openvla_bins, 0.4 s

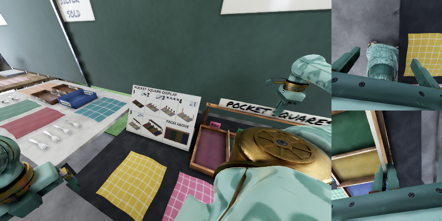R 540 9 545, 0 83 56, 40 -52 76, 6. L -304 252 296, 0 82 57, 64 -44 63, 110. Base. Head -50 35. Camera 1338, 0 -82 -57

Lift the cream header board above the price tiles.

128 134 132 128 127 128 0 128 128 128 128 128 128 255 128 128 128 128 128
